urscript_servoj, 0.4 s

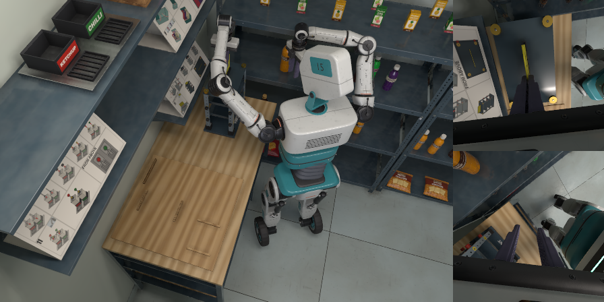R joints 140 10 -101 83 -42 96 145, 368 -3 373, 0 0 -100, -96 -26 0, 38. L joints 148 39 -128 68 -52 111 -9, 455 338 421, -1 0 -100, -50 -87 0, 2. Torso joints 392. Base. Camera -896 640 1727, 54 -12 -83, -23 -97 -1
servoj([2.4356, 0.1775, -1.7704, 1.4469, -0.7316, 1.6687, 2.5258]) # right
rq_move(179) # right
servoj([2.5892, 0.6769, -2.2264, 1.1828, -0.9067, 1.9323, -0.1560]) # left
rq_move(251) # left
set_torso([0.392])
set_base([0.000, 0.000, 0.0000])

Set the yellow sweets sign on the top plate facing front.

servoj([2.4355, 0.1768, -1.7699, 1.4452, -0.7308, 1.6694, 2.5252]) # right
servoj([2.5835, 0.6860, -2.2262, 1.2021, -0.9112, 1.9091, -0.1471]) # left
rq_move(255) # left
set_base([0.000, 0.000, -0.0003])
